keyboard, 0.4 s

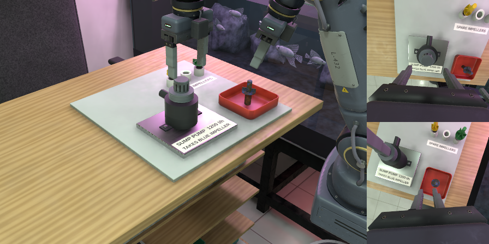R 179 390 878, -28 95 13, 42 0 91, 24. L 11 376 811, 0 100 0, 70 0 71, 81. Camera 549, 0 54 84, 100 0 0

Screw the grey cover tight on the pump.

L> d30 r17 s19
